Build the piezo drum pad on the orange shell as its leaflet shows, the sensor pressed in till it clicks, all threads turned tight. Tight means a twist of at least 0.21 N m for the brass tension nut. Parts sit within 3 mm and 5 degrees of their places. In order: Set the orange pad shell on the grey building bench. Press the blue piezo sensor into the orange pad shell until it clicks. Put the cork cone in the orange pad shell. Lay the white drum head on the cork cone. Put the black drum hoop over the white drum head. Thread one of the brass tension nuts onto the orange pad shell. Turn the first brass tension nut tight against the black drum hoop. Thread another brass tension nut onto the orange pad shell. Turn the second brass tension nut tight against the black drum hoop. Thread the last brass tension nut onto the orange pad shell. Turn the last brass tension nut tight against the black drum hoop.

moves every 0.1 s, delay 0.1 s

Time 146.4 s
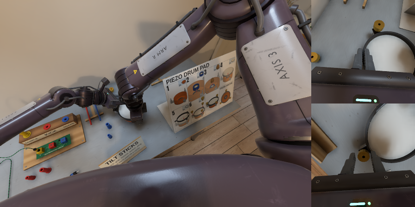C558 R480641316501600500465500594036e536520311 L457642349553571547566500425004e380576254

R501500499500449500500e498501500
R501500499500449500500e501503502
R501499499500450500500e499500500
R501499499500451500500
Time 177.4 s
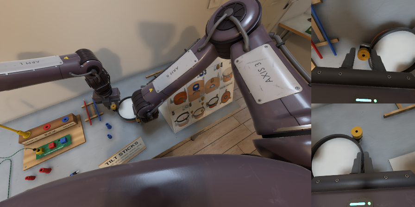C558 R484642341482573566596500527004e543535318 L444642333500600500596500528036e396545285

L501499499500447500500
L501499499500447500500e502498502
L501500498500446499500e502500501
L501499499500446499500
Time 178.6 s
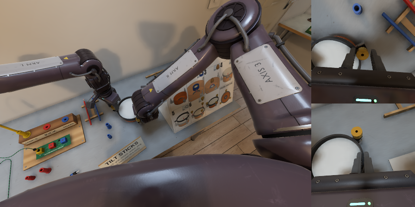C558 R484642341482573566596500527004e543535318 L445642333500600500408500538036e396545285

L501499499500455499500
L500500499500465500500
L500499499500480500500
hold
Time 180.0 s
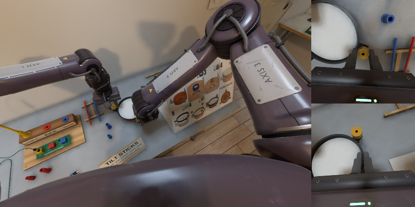C558 R484643341482573566596500527004e543535318 L445642333500600500405500468027e395548285

L500499499501550501500
L500499499501551501500e504492503
L500499499500552501500
L499499499501552501500e505489503
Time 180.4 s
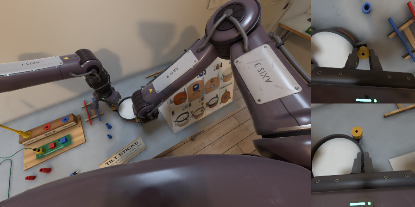C558 R484642341482573566596500527004e543535318 L445642333501600500407501537027e396545285

L499499499501552501500
L499499499501552501500
L499499500501552501500e507490504
L499499500501552501500
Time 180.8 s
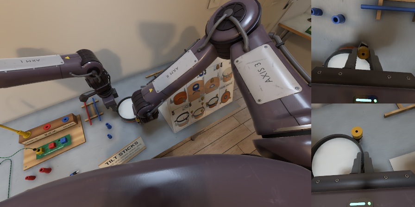C558 R483642341481573565596501527004e543535318 L445642333501600500462500593027e397540286

L499499500501552501500e507488503
L499499500501552501500
L499499501502551501500
L499499501502551500500
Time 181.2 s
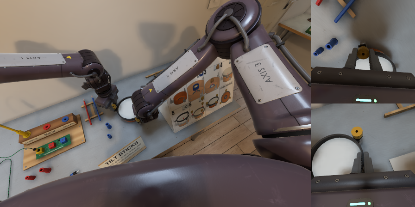C558 R483642341482573565596501527004e543535318 L445641333501600499540500591027e400535287

L499499501501552500500e504495502
L500499500501552500500e500503501
L500499500501552500500
L500499500501552500500e503500502
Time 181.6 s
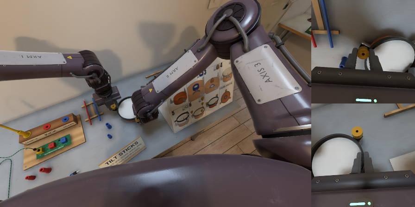C558 R484642341482573565596501527004e543535318 L445642333500600500594500535027e401533287

L501499501501552500500e501501501
L501499501501552500500e500503501
L501499500501552500500
L502499500501552500500e501501501
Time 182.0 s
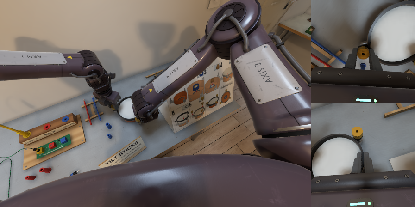C558 R484642341482573565596500527004e543535318 L444642333500600499590500457027e401533287

L502499500501552500500
L502499500501552500500e499502500
L502499500501552500500
L502499500501552500500e500503501
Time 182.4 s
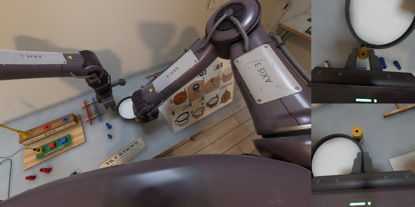C558 R484642341482573565596500527004e543535318 L444642333500600500532500405027e401533287

L502499499501552500500
L502499499501549500510
L502499499501538500500
L502499499500525500500
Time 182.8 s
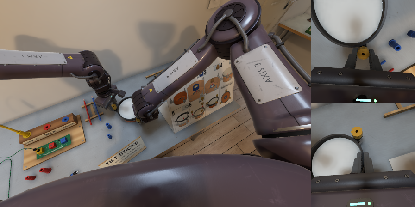C558 R484643341482573565596500527004e543535318 L444642333500600500457500410027e402531288

L501499499500512500500
hold
hold
L501499499
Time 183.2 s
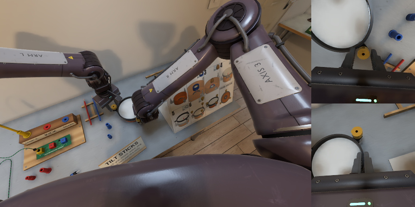C558 R484643341482573565596500527004e543535318 L444642333500600500437500423037e403530288

hold
hold
L501499499500478500500
L501499499500457500500
L500499498500450500500
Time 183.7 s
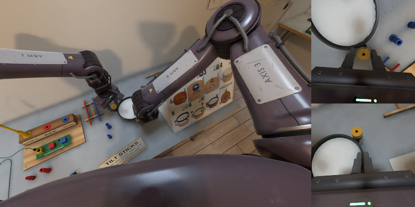C558 R484643341482573565596500527004e543535318 L445642333500600500457500410037e402531288

L500499498500449500500
L501499499500449499500
L501499500500450500500
L501499499500449500500
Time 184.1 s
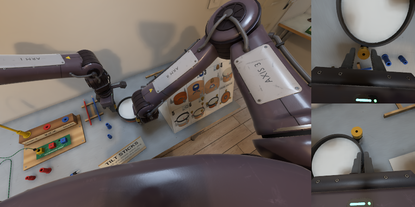C558 R484643341482573565596500527004e543535318 L445642333500600500541500409037e398538286

L501499499500449500500
L501499499500450500500
L501499499500450500500e500508501
L501500499500449500500
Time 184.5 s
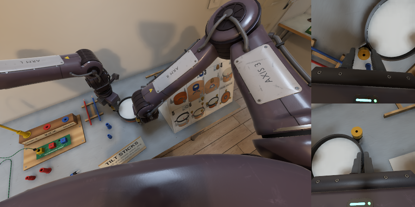C558 R484643341482573565596500527004e543535318 L445642333500600500594500465037e396543285

L501499499500449500500
L501499498500449500500
L501499498500449500500e501500501
L501499499500450500500
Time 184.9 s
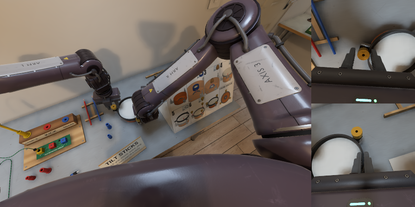C558 R484643341482573565596500527004e543535318 L445642333500600500595500532037e395546285

L501499500500450500500e502501502
L501500499500449500500e504498503
L501499499500449500500
L501499499500449499500e502502501
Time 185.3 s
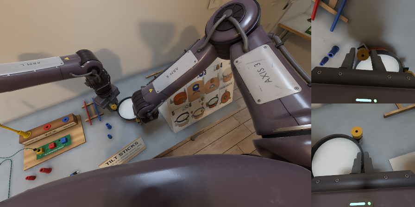C558 R484643341482573566596500527004e543535318 L445642333500600501545499589037e396545285

L500499499500449499500e502499501
L501499499499450500500
L501499498499450500500e502500502
L501499499500449500500e502498502
